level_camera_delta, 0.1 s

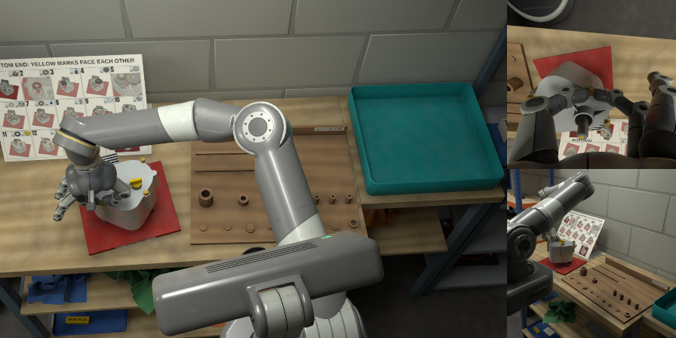R -324 1279 720, 0 100 0, -99 -1 -11, 6, tips 0 -16 157, 30 103 172, 0 13 159, -30 104 172. Base. Camera 1441, 4 84 54, 100 -4 0

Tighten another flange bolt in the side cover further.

R500508500500516500494t500515492i500499501m500476485r500497501 B500500500
